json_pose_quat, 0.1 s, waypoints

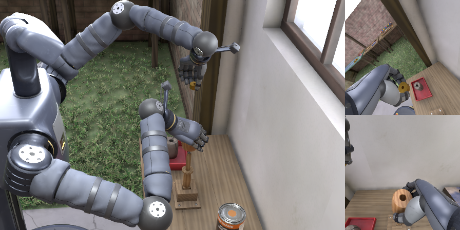R 532 34 280, 20 49 -85, 92 -38 0, 51, tips 15 11 124, 21 77 125, 4 78 125, -12 72 122, -28 90 109. L 560 163 407, -1 -1 -100, 8 -100 0, 24, tips 15 -27 124, 21 -65 125, 4 -66 125, -12 -61 122, -28 -62 110. Base. Camera 294 -1014 1117, 13 81 -57, 99 -13 4
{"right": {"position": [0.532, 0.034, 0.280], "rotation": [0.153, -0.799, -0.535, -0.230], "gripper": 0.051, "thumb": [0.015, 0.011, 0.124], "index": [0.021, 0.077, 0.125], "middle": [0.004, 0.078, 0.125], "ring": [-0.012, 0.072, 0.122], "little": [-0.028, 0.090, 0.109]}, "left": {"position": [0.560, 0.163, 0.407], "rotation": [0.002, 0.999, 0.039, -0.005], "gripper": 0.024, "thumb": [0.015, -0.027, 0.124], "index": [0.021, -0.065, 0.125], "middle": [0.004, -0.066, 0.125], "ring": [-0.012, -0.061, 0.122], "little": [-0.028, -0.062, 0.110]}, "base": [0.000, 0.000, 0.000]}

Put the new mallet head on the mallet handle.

{"right": {"position": [0.531, 0.034, 0.244], "gripper": 0.037, "thumb": [0.016, 0.029, 0.122], "index": [0.021, 0.067, 0.124], "middle": [0.004, 0.070, 0.124]}, "left": {"position": [0.559, 0.162, 0.407], "rotation": [0.004, 0.999, 0.034, -0.002], "gripper": 0.009, "thumb": [0.016, -0.039, 0.121], "index": [0.020, -0.058, 0.123], "middle": [0.004, -0.061, 0.123]}}
